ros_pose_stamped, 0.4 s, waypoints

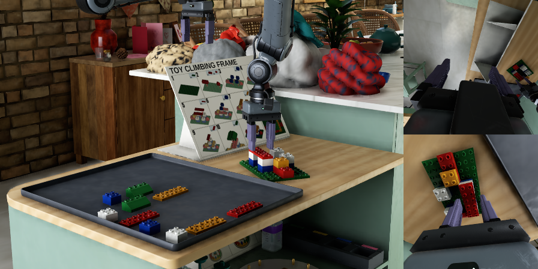R 357 -294 75, 0 0 -100, -86 51 0, 43. L 547 118 326, 0 0 -100, 0 -100 0, 94. Base. Camera -1076 -1389 540, 72 66 -24, 68 -74 0
right_pose: {position: {x: 0.3568, y: -0.2941, z: 0.0748}, orientation: {x: -0.496, y: 0.868, z: 0.001, w: 0.001}}
right_gripper: {position: 0.0428}
left_pose: {position: {x: 0.5465, y: 0.1183, z: 0.3262}, orientation: {x: -1.000, y: 0.000, z: 0.000, w: 0.000}}
left_gripper: {position: 0.0940}
base: {forward: 0.0000, left: 0.0000, turn_left: 0.000}

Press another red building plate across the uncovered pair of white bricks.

right_pose: {position: {x: 0.2351, y: -0.3690, z: 0.0873}, orientation: {x: -0.307, y: 0.952, z: -0.001, w: 0.000}}
left_pose: {position: {x: 0.5459, y: 0.1179, z: 0.3258}, orientation: {x: -1.000, y: 0.000, z: 0.000, w: 0.000}}
base: {forward: 0.0000, left: -0.0001, turn_left: 0.000}
